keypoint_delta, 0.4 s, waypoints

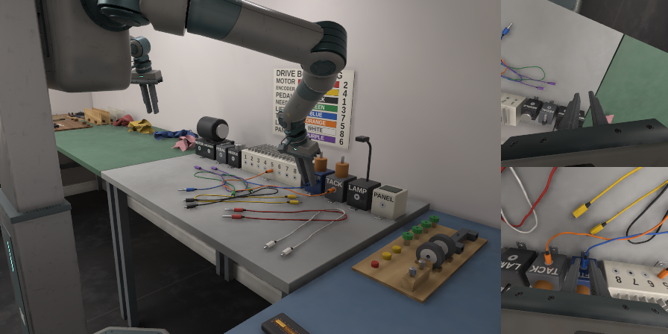R 208 407 1220, 30 91 27, -66 -1 75, 22. L -411 204 1544, 8 97 22, -93 0 36, 22. Base. Camera 460, 0 28 96, 100 0 0

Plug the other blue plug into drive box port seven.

R478438443497502495497502495 L575553412468501477471500527 B500500500
